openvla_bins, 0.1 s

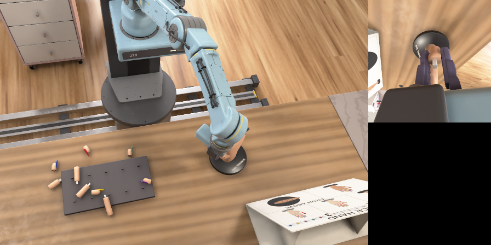R 97 102 1076, -10 49 87, -76 -60 25, 16. Base. Camera 1129, 10 -49 -87

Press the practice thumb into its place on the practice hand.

128 128 129 128 128 128 0 128 128 128
